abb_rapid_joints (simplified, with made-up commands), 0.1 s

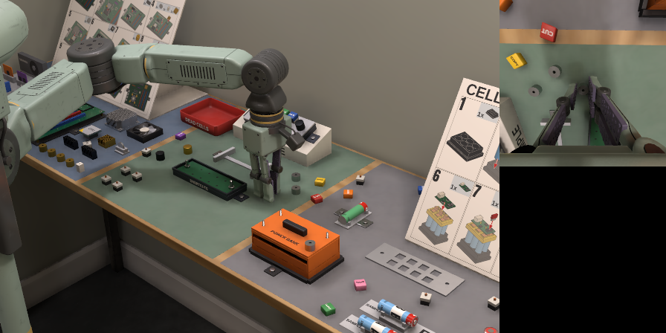R joints -7 92 85 98 87 94 18, 614 -348 20, 0 0 -100, -95 32 0, 19. Torso joints 564. Base. Camera -648 -953 856, 78 40 -49, 43 -90 -5
MoveAbsJ [-7.4,91.9,85.4,98.4,87.3,94.4,17.7], v10, fine, tool0;
g_MoveTo 19.4;
Set_torso [563.5];
Set_base [0.0,0.0,0.0];

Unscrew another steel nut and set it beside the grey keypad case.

g_MoveTo 26.5;
